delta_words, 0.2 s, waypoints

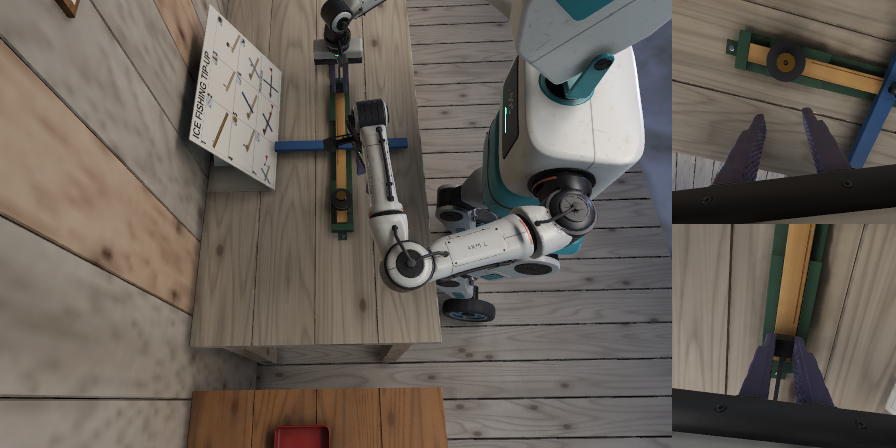R -29 1027 868, 0 100 0, -100 0 -1, 21. L 40 952 513, 0 100 0, -39 0 92, 46. Base. Camera 1074, -4 92 38, 100 4 0

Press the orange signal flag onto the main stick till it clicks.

R down 7 tipaway 0 close 21 L right 0 tipaway 0 B500500500
